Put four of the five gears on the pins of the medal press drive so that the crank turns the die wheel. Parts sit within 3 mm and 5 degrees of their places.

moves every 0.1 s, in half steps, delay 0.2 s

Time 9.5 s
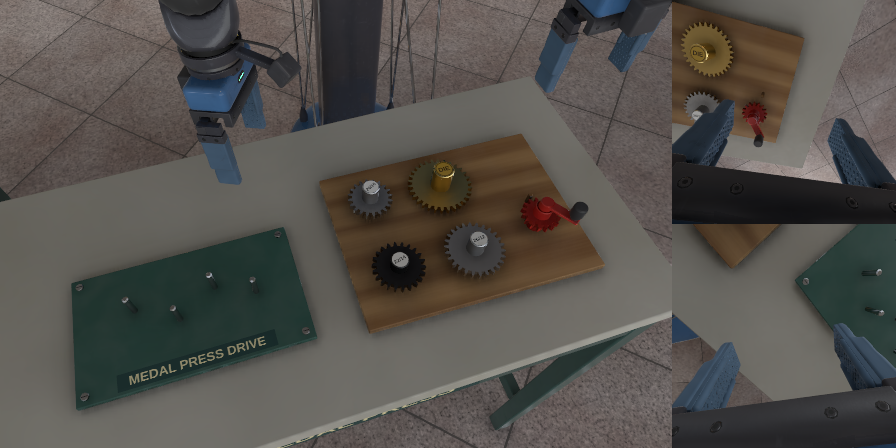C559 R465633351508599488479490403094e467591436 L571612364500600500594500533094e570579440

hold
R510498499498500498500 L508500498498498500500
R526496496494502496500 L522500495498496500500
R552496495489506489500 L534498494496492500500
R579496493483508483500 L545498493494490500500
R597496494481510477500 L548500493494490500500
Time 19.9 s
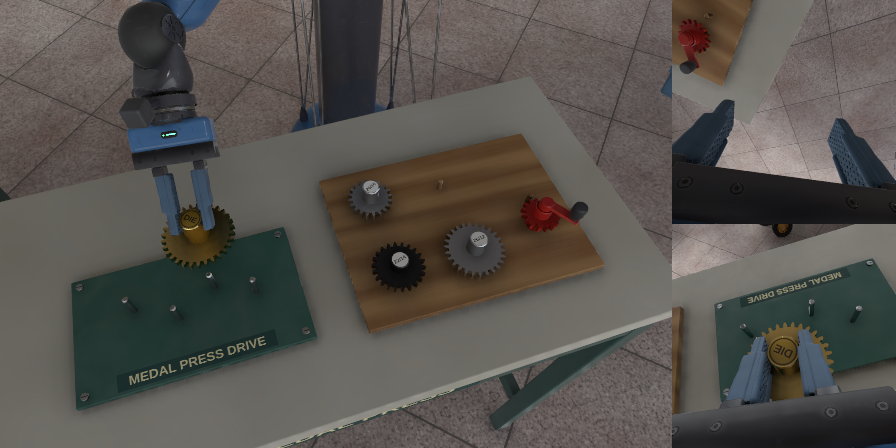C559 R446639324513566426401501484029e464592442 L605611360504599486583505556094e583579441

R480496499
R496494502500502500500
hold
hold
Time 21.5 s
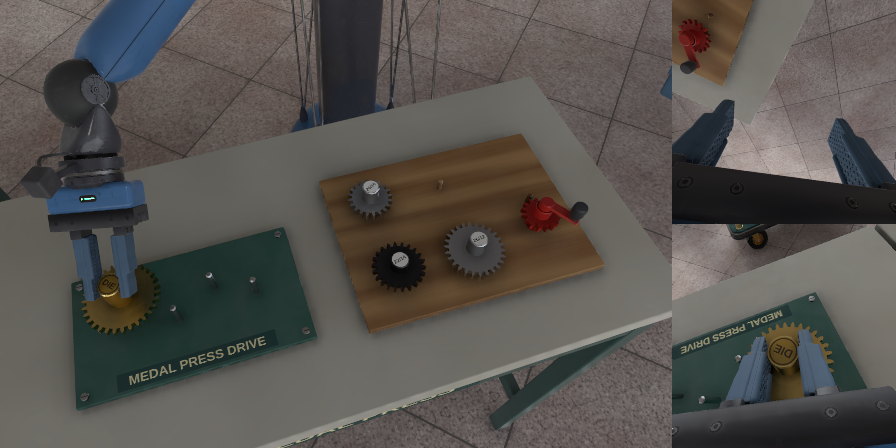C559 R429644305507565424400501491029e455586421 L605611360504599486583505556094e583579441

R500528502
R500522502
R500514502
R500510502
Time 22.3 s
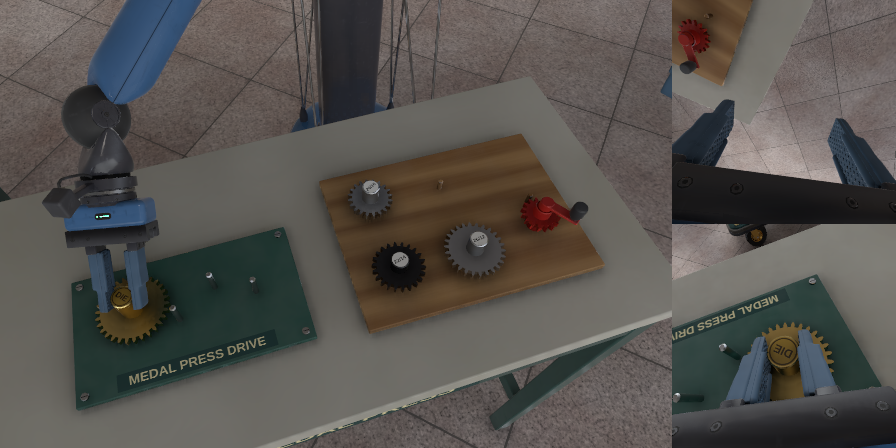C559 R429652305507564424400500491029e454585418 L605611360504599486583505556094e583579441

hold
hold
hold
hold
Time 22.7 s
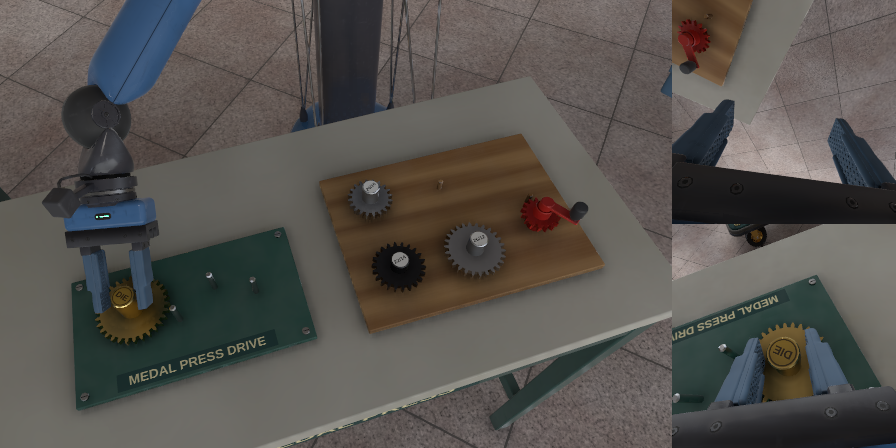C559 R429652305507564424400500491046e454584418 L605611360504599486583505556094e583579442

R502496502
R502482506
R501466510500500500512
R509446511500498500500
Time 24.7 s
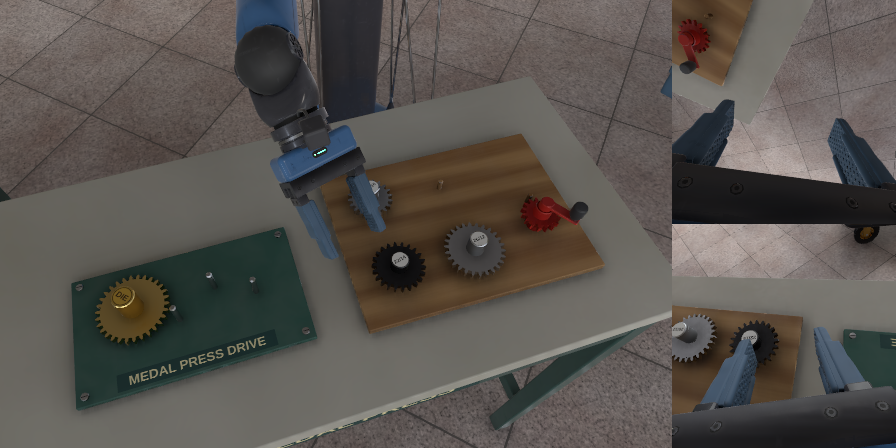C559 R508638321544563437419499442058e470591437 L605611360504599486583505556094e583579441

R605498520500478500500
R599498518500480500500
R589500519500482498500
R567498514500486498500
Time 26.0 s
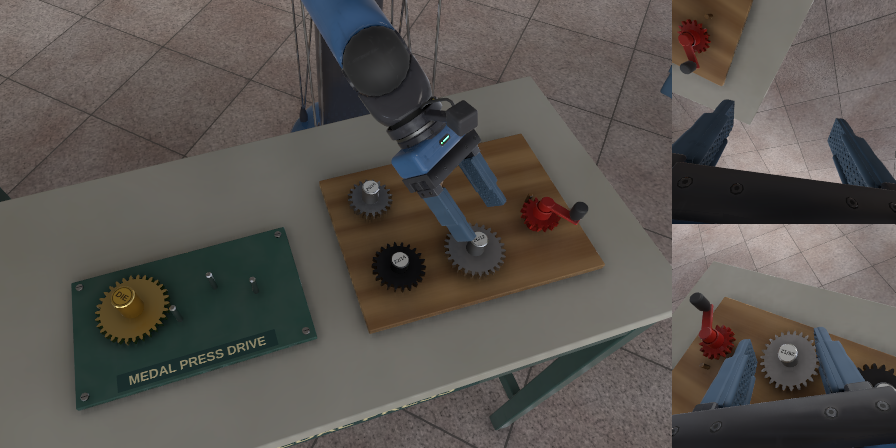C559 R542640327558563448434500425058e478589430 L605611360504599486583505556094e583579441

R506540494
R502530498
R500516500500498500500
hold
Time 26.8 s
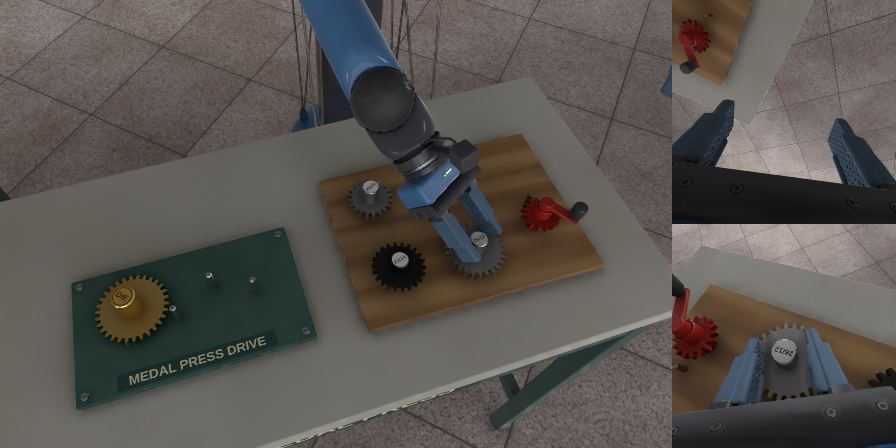C559 R544651326559563449435500424042e480587425 L605611360504599486583505556094e583579441

R500498500500502500462
R500498500
R500498500500500500500
R500496500
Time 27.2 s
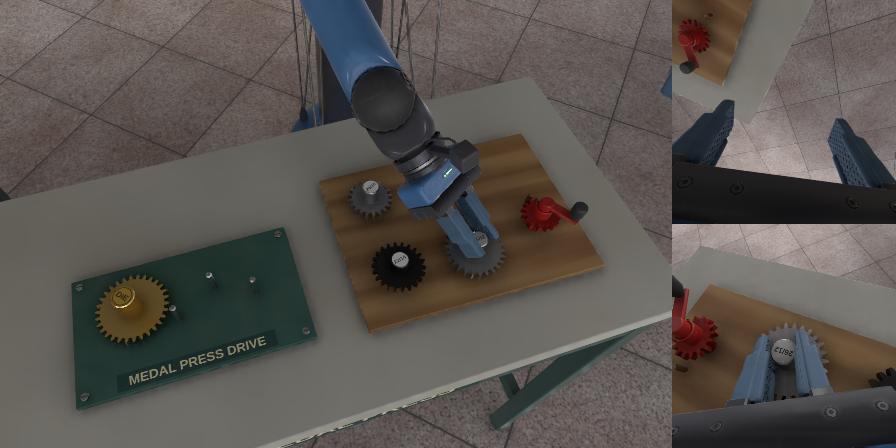C559 R544651326558563449434500425023e480587425 L605611360504599486583505556094e583579441

R500482500
R498462500
R486442497500502498500
R466428494500506498500
R437436486498512500500
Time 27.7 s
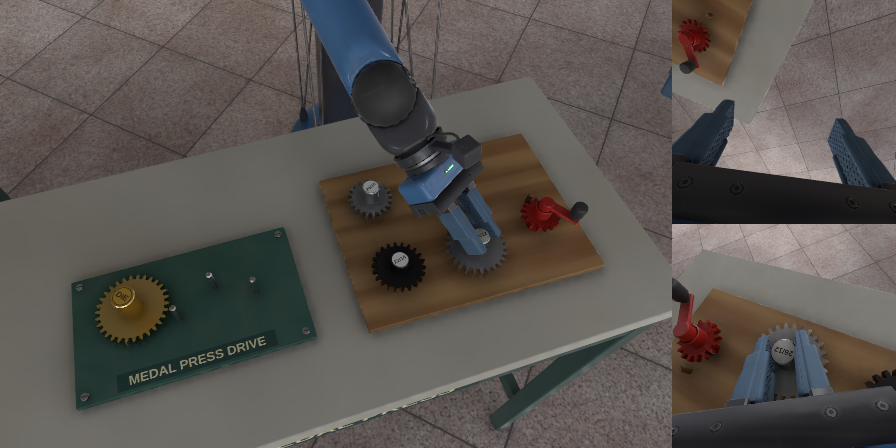C559 R544646325558564449434500425023e479588427 L605612360504599486583505556094e583579441

R411456479498516500500
R399474474500520498500
R395486474500520500500
R393494474500520500500
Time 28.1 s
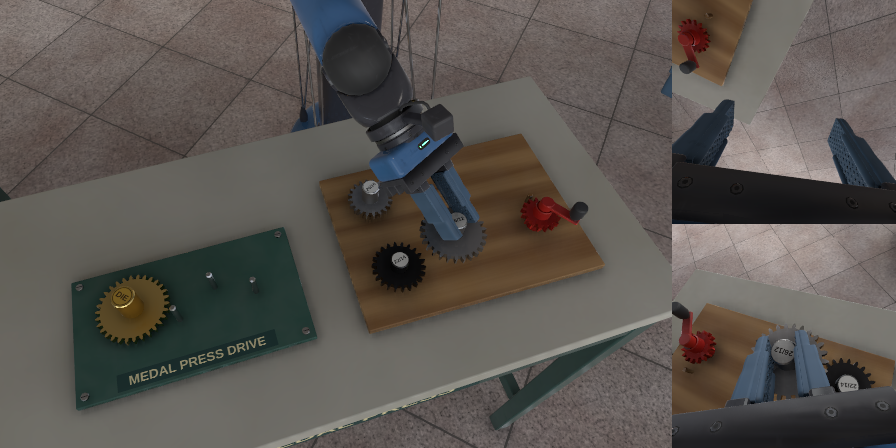C559 R528634322553563443427500432023e474590432 L605611360504599486583505556094e583579441

R393496474500520500500
R393496476498520500500
R393496476498522500500
R391498476500522500500
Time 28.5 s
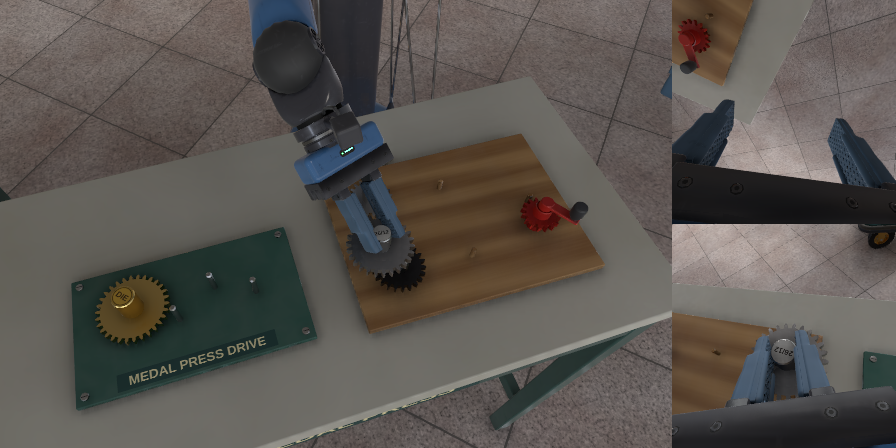C559 R505633316544563436417501444023e470590433 L605612360504599486583505556094e583579441

R391498476500520500500
R393498476500520500500
R395498476500520500500
R393500476498520502500
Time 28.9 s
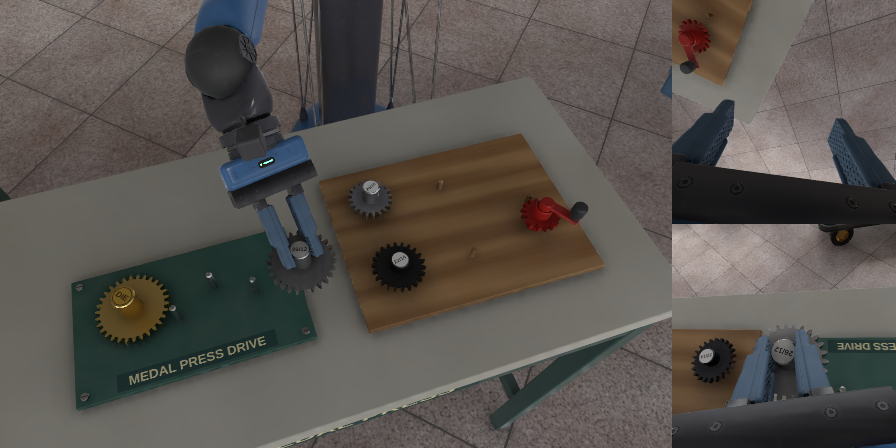C559 R480633310533563430410501457023e466590430 L605611360504599486583505556094e583579441

R393502478498520502500
R401508478500520500500
R411514481500518500500
R439520488500512500500
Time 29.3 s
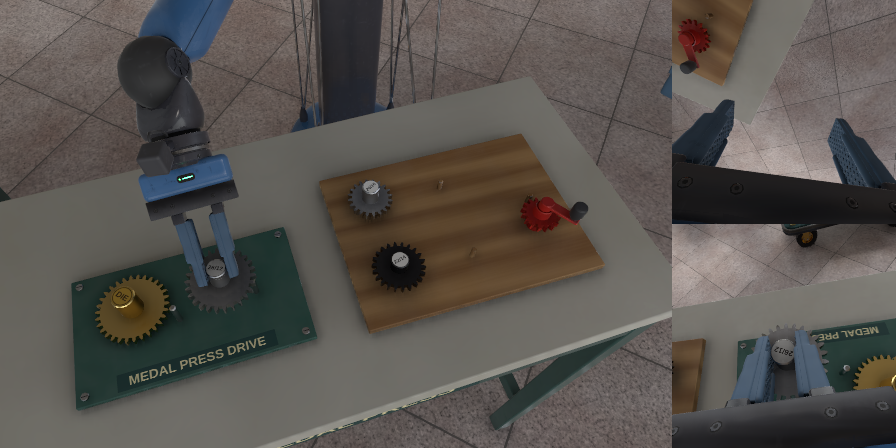C559 R457634305522563426404500472023e461588425 L605611360504599486583505556094e583579441

R468522494500506500500
R488512497
hold
hold
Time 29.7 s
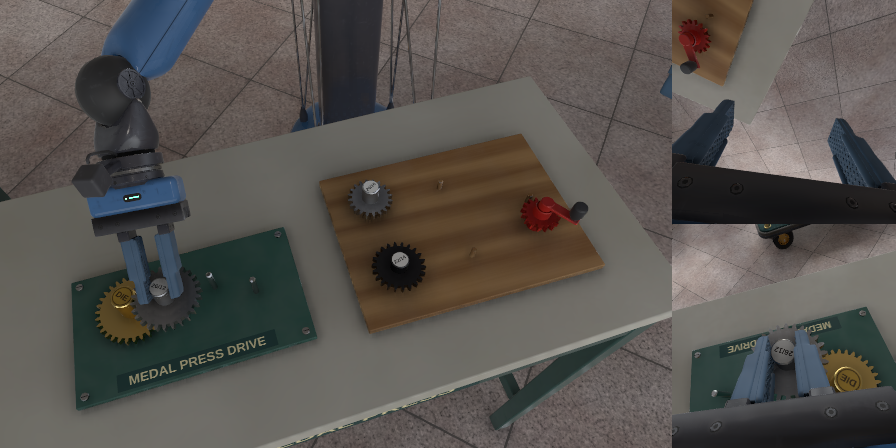C559 R445639302517563424402501479023e459586421 L605611360504599486583505556094e583579441

hold
hold
hold
hold
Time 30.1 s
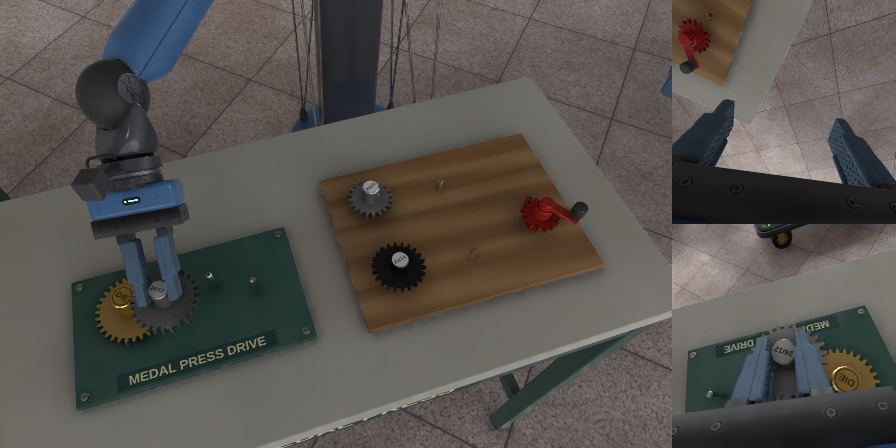C559 R445639302516563424402500479023e459586421 L605611360504599486583505556094e583579441

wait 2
R500500504
R500508506
R500514504
R500518502
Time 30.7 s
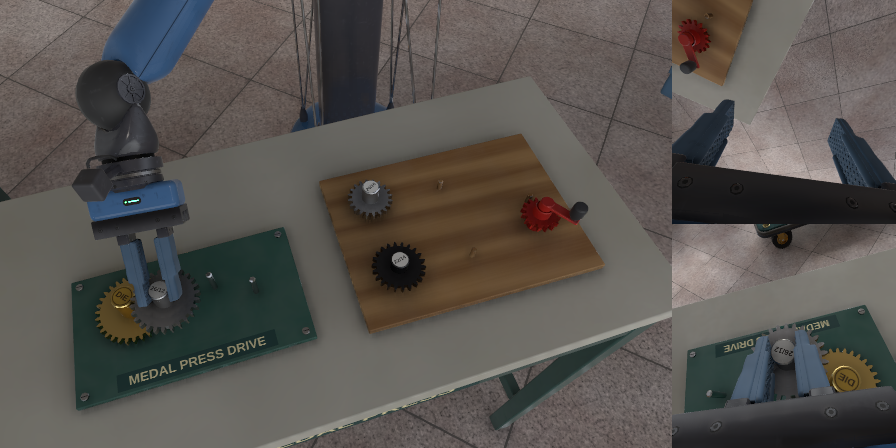C559 R445641302516563424402500479023e459587422 L605611360504599486583505556094e583579441

R500526502
R500532502
R500528502
R500522502
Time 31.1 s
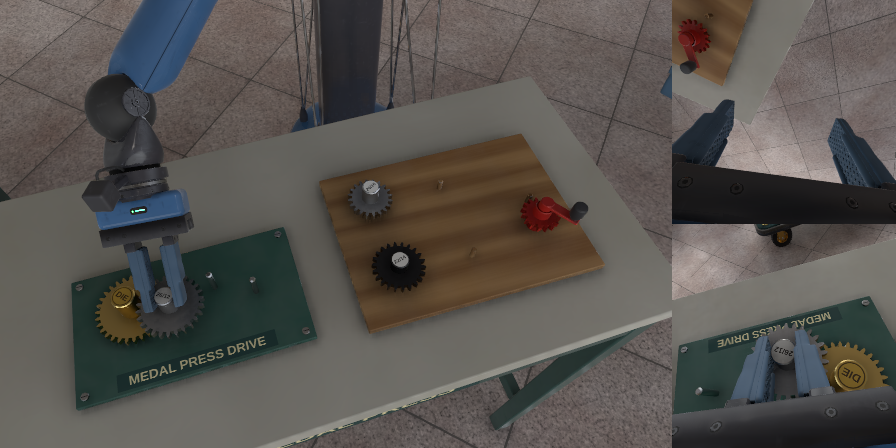C559 R445647302517563424402500479023e458586420 L605611360504599486583505556094e583579441

R500516502
R500512502
hold
hold
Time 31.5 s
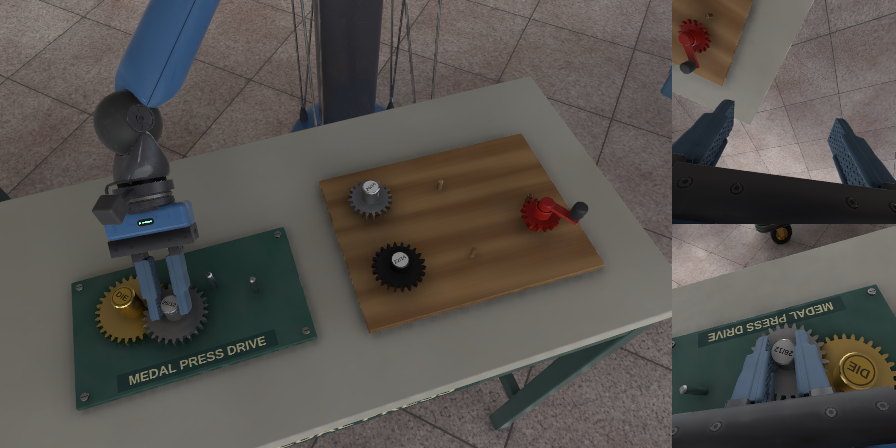C559 R445652302516563424402500479023e458585418 L605611360504599486583505556094e583579441

R500500502500500500516
hold
hold
hold
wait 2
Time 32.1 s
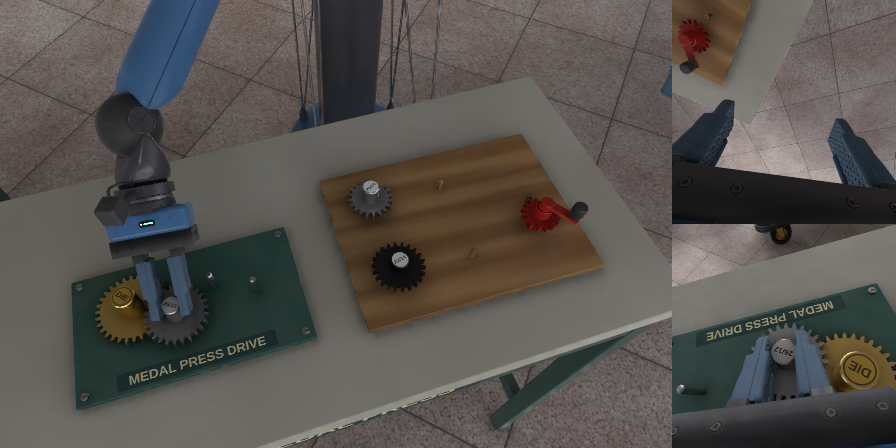C559 R445652302516563424402500479037e458585418 L605611360504599486583505556094e583579441

R500496500
R500484504
R502470508
R508448508500498500500
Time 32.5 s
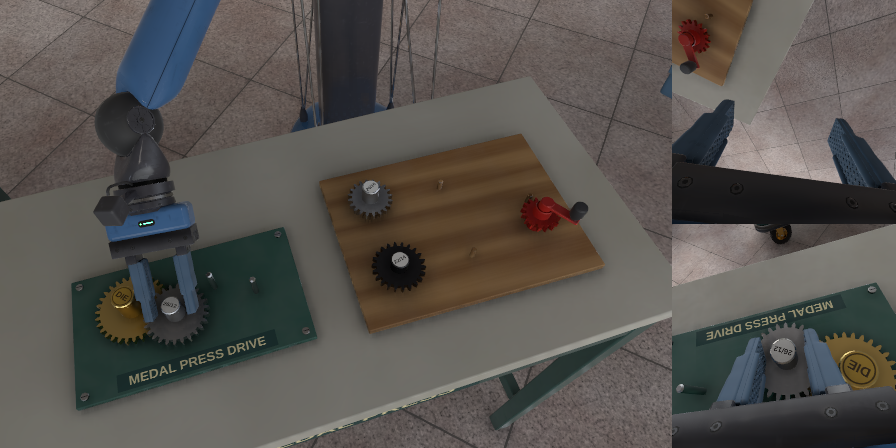C559 R445651303516563424402500479039e458585419 L605611360504599486583505556094e583579441

R519432511500496500518
R551442515500492500500
R581462519500486500500
R595480522500482500500
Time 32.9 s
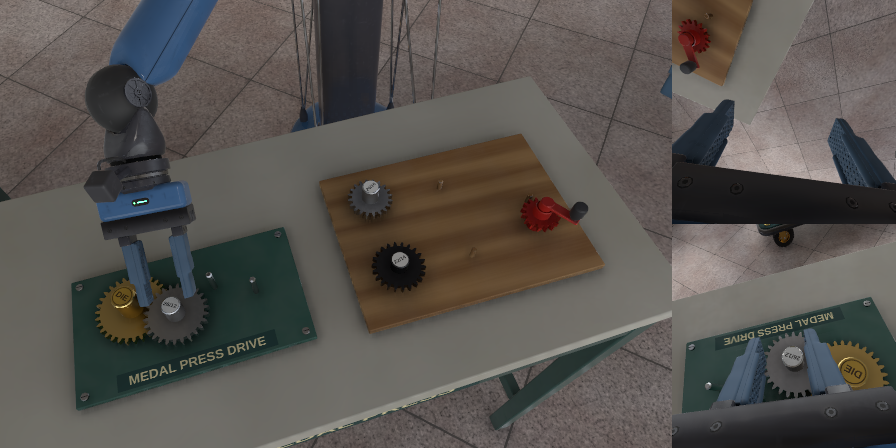C559 R448639305518563425403500477039e461588426 L605611360504599486583505556094e583579441

R599492522500480500500
R601498524500480500500
R601500524500482500500
R599500524498482500500
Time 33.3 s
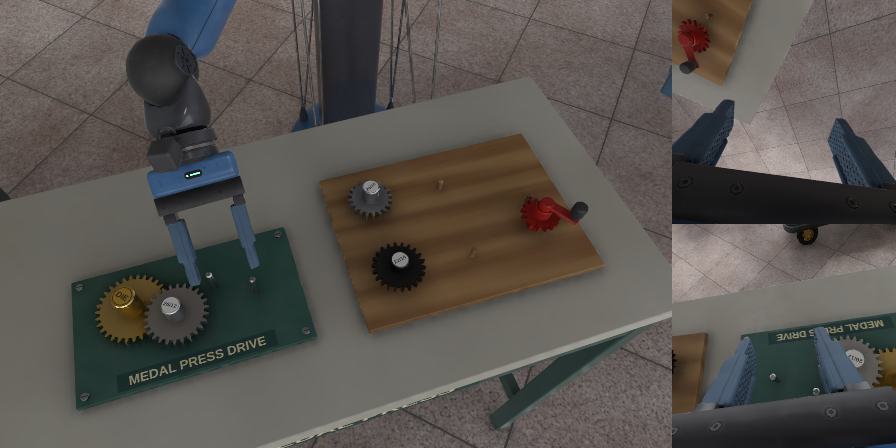C559 R470635310528564428407500464057e466590431 L605611360504599486583505556094e583579441

R599500524500482498500
R599498524500480498500
R599500524500480500500
R593500523500482500500
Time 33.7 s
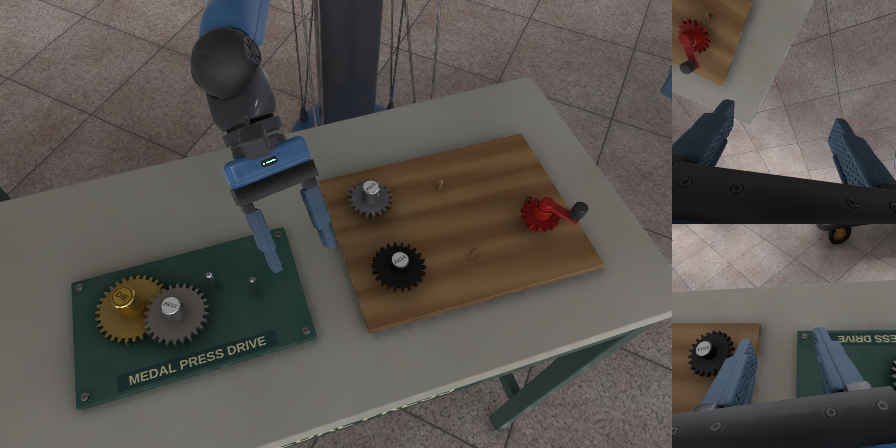C559 R492635315537564432412500452057e469591434 L605611360504599486583505556094e583579441

R583500521500484500500
R561500516500488500500
R539498510500492498500
R520498505
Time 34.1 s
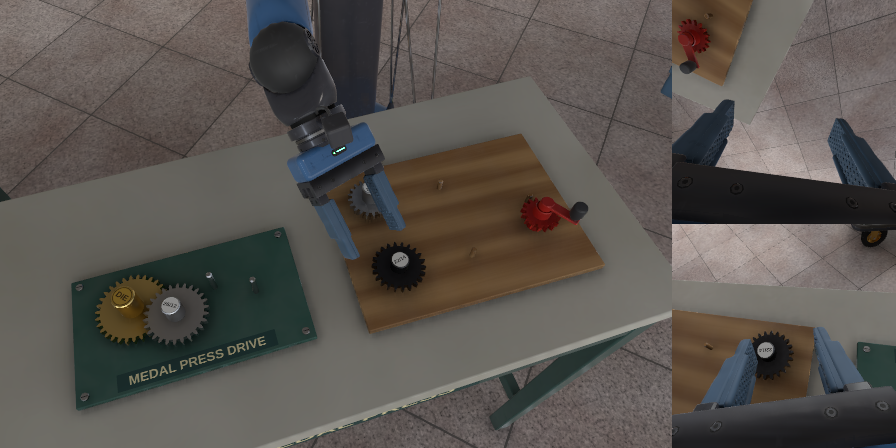C559 R512636320545564438419499441057e471591435 L605611360504599486583505556094e583579441

hold
hold
hold
hold
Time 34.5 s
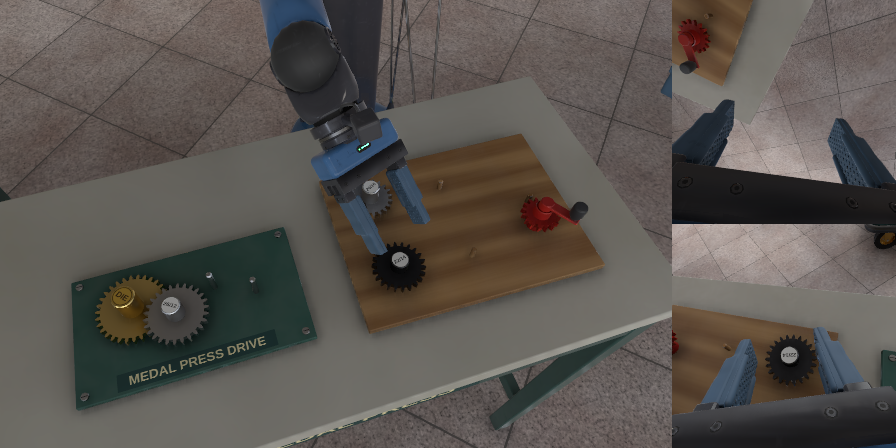C559 R515635321547563439421500439057e472591435 L605611360504599486583505556094e583579441

R504514496500500502484
R509530490
R509540488
R509544488
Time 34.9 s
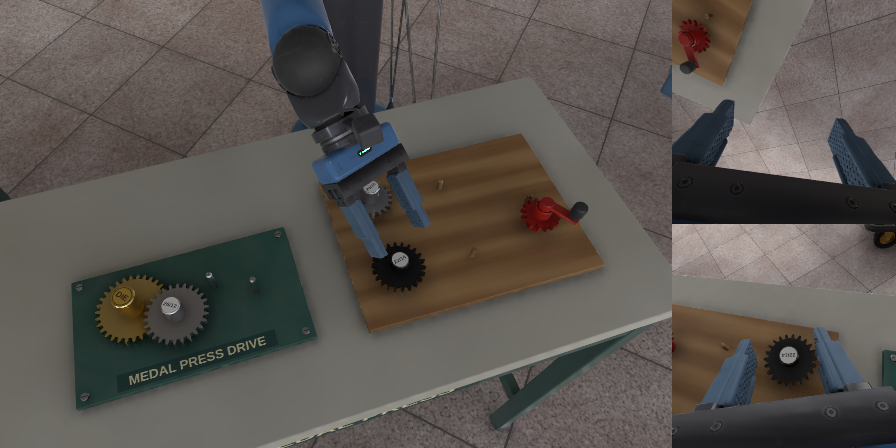C559 R516639320547564439421500439057e472590433 L605611360504599486583505556094e583579441

R506540492
R502530496
R500516502
hold
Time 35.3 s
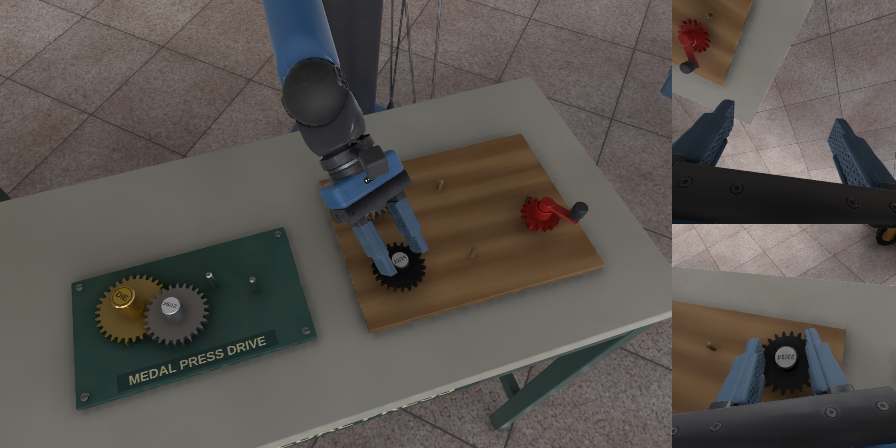C559 R518648317547564439421500439041e473589429 L605611360504599486583505556094e583579441

R500500502
R500500500500498500460
R500500500500498500460
R498500500500500500460
